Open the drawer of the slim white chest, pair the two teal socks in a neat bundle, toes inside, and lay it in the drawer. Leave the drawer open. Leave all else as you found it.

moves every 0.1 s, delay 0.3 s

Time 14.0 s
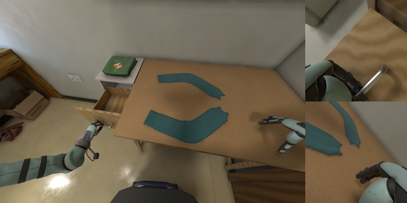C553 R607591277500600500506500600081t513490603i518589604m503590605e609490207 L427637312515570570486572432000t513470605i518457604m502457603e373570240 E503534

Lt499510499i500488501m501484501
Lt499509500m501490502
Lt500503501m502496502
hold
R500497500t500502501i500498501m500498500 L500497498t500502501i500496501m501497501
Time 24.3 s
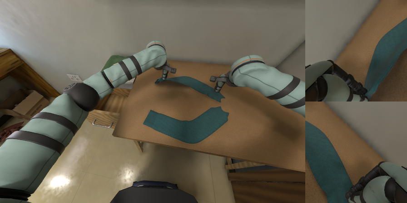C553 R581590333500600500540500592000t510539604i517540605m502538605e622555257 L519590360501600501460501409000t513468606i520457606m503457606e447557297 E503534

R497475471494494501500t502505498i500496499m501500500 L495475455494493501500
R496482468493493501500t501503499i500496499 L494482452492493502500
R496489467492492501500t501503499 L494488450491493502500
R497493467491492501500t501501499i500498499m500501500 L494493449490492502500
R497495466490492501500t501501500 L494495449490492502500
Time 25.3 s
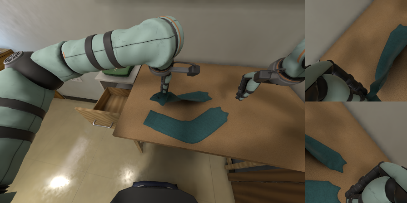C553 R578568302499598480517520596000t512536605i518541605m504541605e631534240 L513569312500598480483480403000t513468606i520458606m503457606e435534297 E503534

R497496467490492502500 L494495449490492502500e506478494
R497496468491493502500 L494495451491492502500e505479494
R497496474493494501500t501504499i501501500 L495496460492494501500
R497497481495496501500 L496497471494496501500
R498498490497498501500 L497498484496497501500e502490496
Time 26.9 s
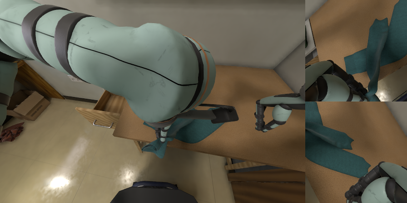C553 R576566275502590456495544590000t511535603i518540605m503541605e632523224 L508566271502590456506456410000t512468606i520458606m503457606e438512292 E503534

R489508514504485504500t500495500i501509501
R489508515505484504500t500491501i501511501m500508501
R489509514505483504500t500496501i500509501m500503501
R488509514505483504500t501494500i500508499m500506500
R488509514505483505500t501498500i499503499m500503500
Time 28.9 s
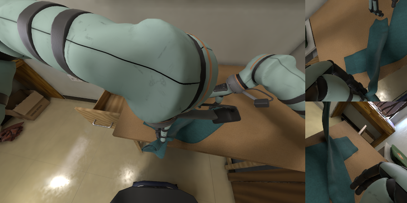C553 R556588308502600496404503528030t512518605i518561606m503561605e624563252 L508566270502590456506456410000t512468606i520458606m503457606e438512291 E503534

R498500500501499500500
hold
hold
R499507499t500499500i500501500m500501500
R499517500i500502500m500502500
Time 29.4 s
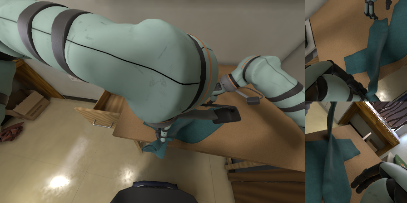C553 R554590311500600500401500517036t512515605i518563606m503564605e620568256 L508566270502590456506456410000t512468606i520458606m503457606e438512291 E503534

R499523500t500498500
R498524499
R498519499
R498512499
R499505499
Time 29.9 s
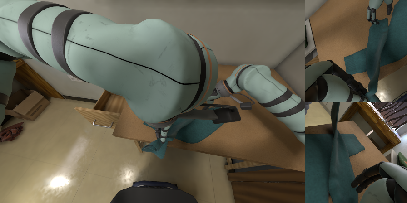C553 R554598311500600500402500517039t512514605i518565606m503565605e620572254 L508566270502590456506456410000t512468606i520458606m503457606e438512291 E503534

hold
Ri500501500
Rt501504500i500497500m500497500
Rt501506500i500495500m500495500
hold
Rt500505500i500494500m500495500
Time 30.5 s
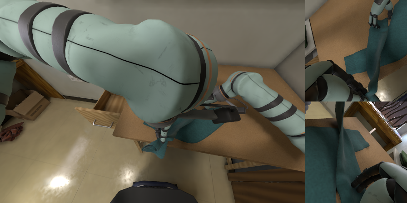C553 R554603312500600500402500517039t512513605i518565606m503565605e619576253 L508566271503590456506456410000t512468606i520458606m503457606e438512292 E503534

Rt500505500i500494500m500495500
Rt500505500i500494500m500495500
Rt500505500i500493500m500495500
Rt500505500i500492500m500495500
Rt500505500i500492499m500495500
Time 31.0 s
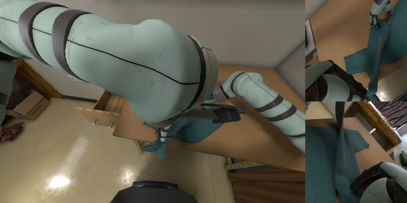C553 R554603312499600500402499517026t513521605i517560606m503559605e619576253 L508566271503590456506456410000t512468606i520458606m503457606e438512292 E503534

Rt500505500i500491499m500495500
Rt500506500i500491499m500495500
Rt500506500m500495500
Rt500506500i500493500m500495500
Rt500506499i500492499m500495500
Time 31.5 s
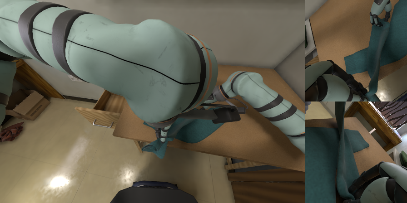C553 R554603312499600500402499517012t513528605i518552606m503552605e619576253 L508566271503590456506456410000t512468606i520458606m503457606e438512292 E503534

Rt500507500i500497499m500494500
Rt500507499m500494499
Rt500508499m500494500
Ri500496499m500497499
Rt501514496i499490498m501495498
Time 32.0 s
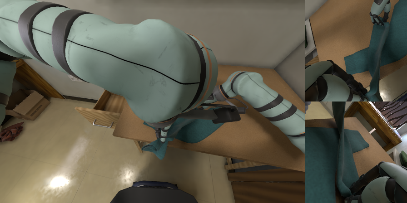C553 R554603312500600500402500517001t512533606i518547606m503545606e619576253 L508566271503590456506456410000t512468606i520458606m503457606e438512292 E503534

Rt502521492i499485495m501492496
R501499499t503527489i498482493m501490495
R502488498499503499500
R502474496498507498500
R503462493496510497500m501489495
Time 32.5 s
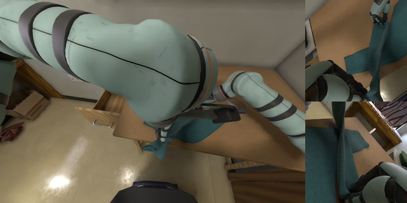C553 R554603312500600500402500517000t512533606i518546606m503545606e619576253 L508566271503590456506456410000t512468606i520458606m503457606e438512292 E503534

R505455491495513497500e508469504
R507459489495516496500
R509467488494516496500
R509470487494516496500
R509472486494516496500
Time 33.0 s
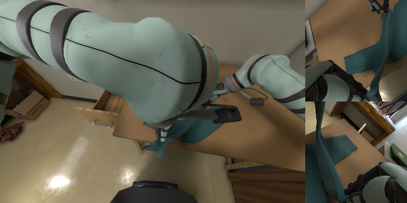C553 R556586308504600494406506535000t512535606i523541605m504544607e623564254 L508565270502590456506456410000t512468606i520458606m503457606e438511291 E503534

R510474485494516496500
R512477484494516496500
R513483482494517496500
R514488481494517496500
R516492479494516496500
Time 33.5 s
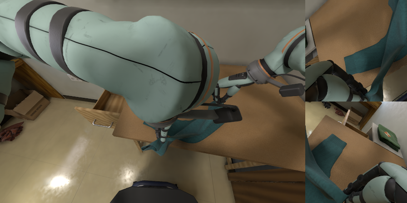C553 R562571300508598481423518561000t512535606i523541605m505544607e628546249 L508565270502590456506456410000t512468606i520458606m503457606e438511291 E503534

R517496478494516495500
R517497477494516495500
R517497477494516496500
R517496478494516496500
R516497479494515496500
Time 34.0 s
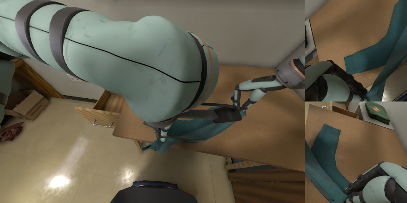C553 R571566289507594468447531579000t512535606i523541605m505545607e632533236 L508565270502590456506456410000t512468606i520458606m503457606e438512291 E503534

R513497483496512496500
R508497487497508497500
R504498493498504499500
hold
hold
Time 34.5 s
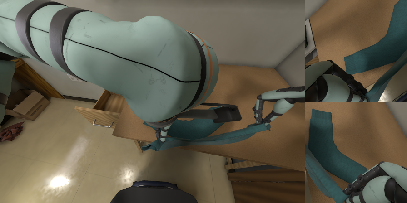C553 R579565278503591458472541587000t512535606i523541605m505545607e631521220 L508565270502590456506456410000t512468606i520458606m503457606e438512292 E503534

hold
hold
hold
hold
hold
hold
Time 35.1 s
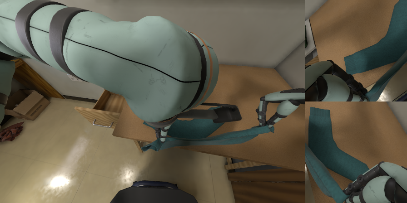C553 R580565277502590457474543587000t512535606i523541605m505545607e631520218 L508565270502590456506456410000t512468606i520458606m503457606e438512291 E503534

R499499500 L499500501
R499505507499501500500 L499505507
R498512515498501499500 L498512515498500499500
R498518521498500499500 L497518522
R497520524498500500500 L497520525498500500500
R497520525 L497520525
R497521525 L497521525
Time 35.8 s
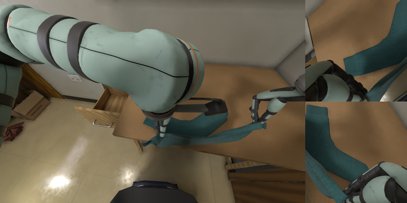C553 R579569282503589455475545586000t512535606i523541605m505545607e632524224 L508569276503589455505455411000t512468606i520458606m503457606e436516293 E503534

R497522526503500499500 L497522526502500500500e494529506
R497522527504500499500 L497522526503500500500e495530505
R497522525505500500500 L497523525505500500500
R498522522507500500500 L497523522507500500500
R498523518509500500500 L498522518509500500500
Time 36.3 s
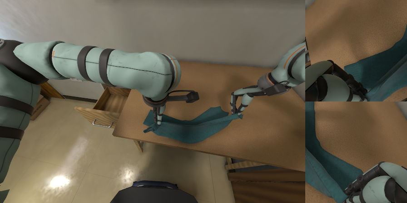C553 R579582297503589454475545586000t512535606i523541605m505545607e631539239 L507582290502589454505454411000t512468606i520458606m503457606e433529296 E503534

R498522515511500501500 L499522515511500500500
R499519512511499501500 L499520511510500500500
R499514509509499500500t503525490i494489495m499489495 L498515508509500500500
R499507504506500500500t502514495i495495498m499497497 L499508504t501486495i498505497m501500498
R498501500t501492500i497511501m499513499 Lt500506499i500488501m500487500
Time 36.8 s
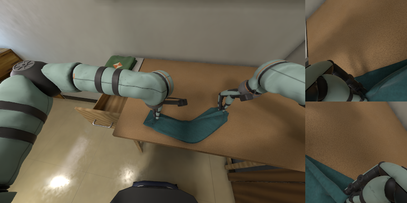C553 R578596308501594467475532591000t512535606i523541605m505545607e630550244 L507596302502594467506467406000t512468606i520458606m503457606e432541298 E503534

R499499499t503477500i500525501m501521500 Lt500520499i500477500m501477500
Rt504474499i499524500m501523499 L499498499t500524498i500474500m500480499
Rt502478498i498521498m501515498 Li498481499m500485499
Rt500490498i499509498m500506498 Lt500509499i498492499m500493499
Rt499496499i499503499
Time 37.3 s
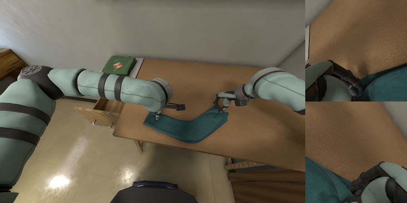C553 R578599311502596473474526593020t512525606i519556607m503559607e630553243 L507599304502596473506473404021t512477606i519444606m503442606e432544298 E503534

Rt499499500
hold
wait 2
R499491499m500501500 L499491499
R499483499t500499500i500501500m500502500 L499483499t500501500i500499500m500499500
R499476499 L499477499
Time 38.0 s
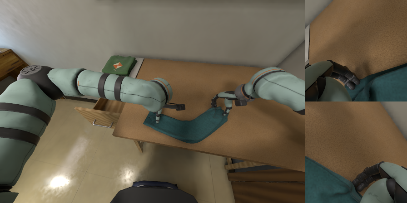C553 R578599311502596474474526593047t513509604i517569605m503568605e630553243 L507599304502596473506473404046t512490605i517431605m503431605e432544298 E503534

R499473499i500502500 L499473499t500502500i500498500m500498500e500487499
R499477499 L499477499
R499483499 L499484499
L499491499
R500496499 L499496499
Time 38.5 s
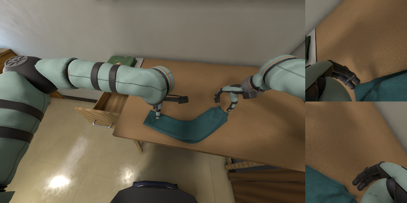C553 R578589311502596474474526593049t512509604i517570605m503570605e630549243 L506589304502596473506473404049t512491605i518430605m503430605e432538297 E503534

hold
R499498499
hold
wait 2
R498499499
hold
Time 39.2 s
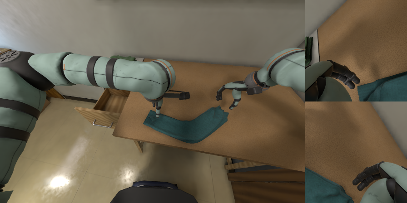C553 R578586311502596474474526593049t512509604i517571605m503570605e630547244 L506586304502596473506473404050t512492605i518429605m503429605e432535297 E503534

R499498499
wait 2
B499501497
B497504489
B495509478
B493514466
B490518456
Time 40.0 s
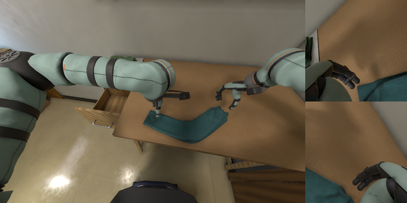C553 R578586311502596473474526593049t512509604i517571605m503570605e630547244 L506586304502596473506473404050t512492605i518429605m503429605e432535297 E503534

B488522447
B487526438
B486528431
B485530427
B484531425
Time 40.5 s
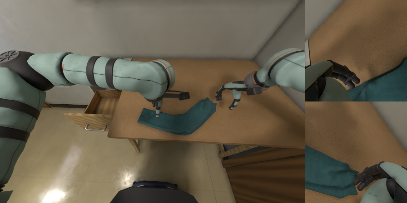C553 R577586311502596474474526593049t512509604i517571605m503570605e630547243 L506586304502596473506473404050t512492605i518429605m503429605e432535297 E503534

B484532424
B484531425
B485530428
B486528433
B487525440
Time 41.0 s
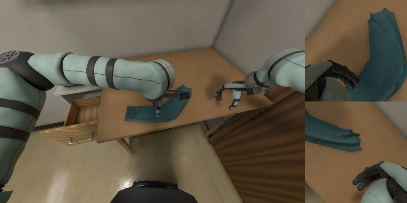C553 R578586311501596474474526593049t512509604i517571605m503570605e630547244 L506586304502596473506473404050t512492605i518429605m503429605e432535297 E503534

B489521448
B491517458
L500499500 B493513469
B496508480
B498504491
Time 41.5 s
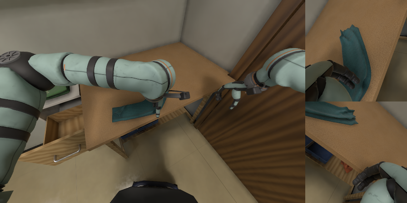C553 R578586311502596474474526593049t512509604i517571605m503570605e630547244 L507586304502596473506473404050t512492605i518429605m503429605e432535297 E503534

hold
hold
hold
R499498498502500500500 L499499510501502500500
R499498498503500500500 L500500524503504500500
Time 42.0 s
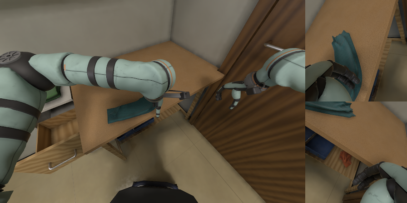C553 R578586311502596474474526593049t512509604i517571605m503570605e630547244 L507586304502596473506473404050t512492605i518429605m503429605e432535297 E503534

R499498499504500500500 L501502535504505499500
R499497499505500500500 L502502544505507499500
R499497498506500501500 L502502547506507499500
R499498498506500501500 L502502548507507499500
R499497498506499500500 L502502548507508499500
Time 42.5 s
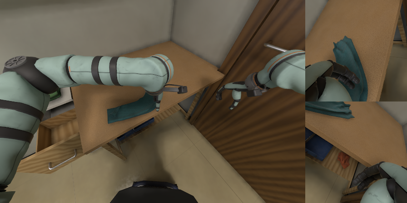C553 R578586311501597478474522594049t512509604i517571605m503570605e631547242 L507587314501597476501476403050t512492605i518429605m503429605e432539298 E503534

R500498498506499500500 L501503548507508499500
R500498498506500501500 L501503548507507499500
R499498498505500501500 L501502548507507499500
R499497498505500500500 L501502548507508499500
R499498498505500500500 L502502545507507499500
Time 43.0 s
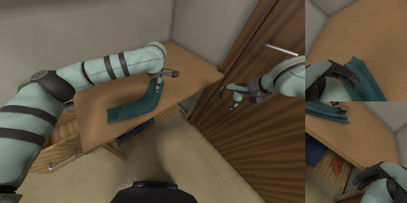C553 R578586311501599489473511596049t512509604i517571605m503570605e633546237 L509589342499599485486485402050t512492605i518429605m503429605e436548298 E503534

R499498498505500500500 L501501535506506499500
R500498498504500500500 L500500524505504499500
L499499512
R499498499
hold
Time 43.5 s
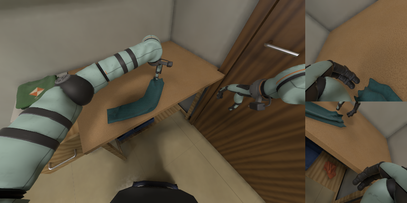C553 R578586311500600499473501596049t512509604i517571605m503570605e634544233 L511591366498600494473494404050t512492605i518429605m503429605e448551298 E503534

hold
L499498499
hold
hold
R500498498
hold
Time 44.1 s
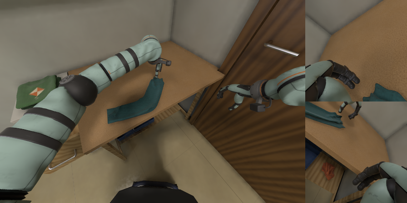C553 R578585311500600500473500596049t512509604i517571605m503570605e634544233 L511591370499600497472497404050t512492605i518429605m503429605e450552298 E503534

hold
hold
L498507499
L498516499
L497521498500499500500
L497522498
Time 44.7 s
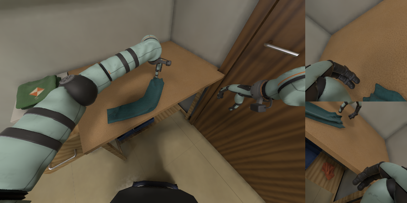C553 R578585310500600500473500596049t512509604i517571605m503570605e634544232 L511591370499600497472497404050t512492605i518429605m503429605e450552298 E503534

L498518498
L499511498
L499505498
R499499499
Lt501500500
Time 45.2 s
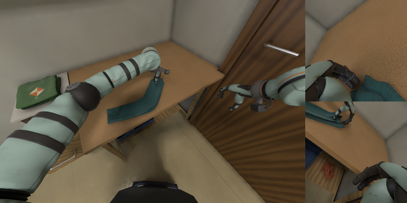C553 R578585310500600500473500596049t512509604i517571605m503570605e634543232 L510603370499600497473497404050t512492605i518429605m503429605e450557297 E503534

Lt501497500i500503500m500503500
Lt501495500i500505500m500505500
Li500505500
Li500505500m500505500
Lt501495500i500505500m500505500
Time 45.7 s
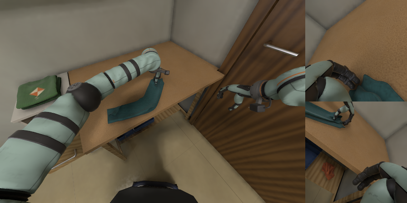C553 R578586311500600500473500596049t512509604i517571605m503570605e634544233 L510603370499600497473497404049t512492604i518430605m503430605e450558297 E503534

Li500505500m500505500
Lt501500500i500505500m500505500
Li500505500m500505500
Li500505500m500505500
Lt501499500i500505500m500505500
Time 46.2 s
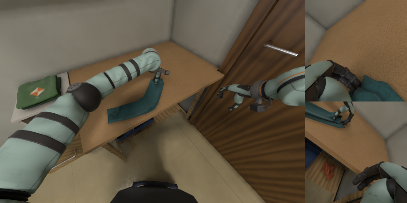C553 R578586311500600500473500596049t512509604i517571605m503570605e634544233 L510603370499600497473497404041t512491604i517437605m503438605e450558297 E503534

Li500506500m500505500
Li500506500m500505500
Li500507499m500505500
Li500507499m500505500
Li500507499m500505500
Li500505500m500505500
